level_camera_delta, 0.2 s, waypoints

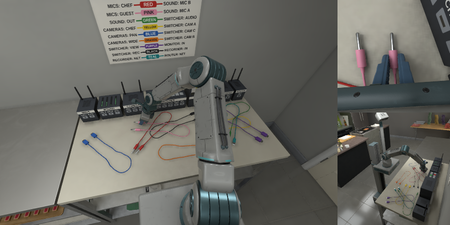R -171 721 578, -41 91 3, 8 0 100, 14. Base. Camera 737, 0 74 67, 100 0 0

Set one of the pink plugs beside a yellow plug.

R500494500500500500486 B500500500
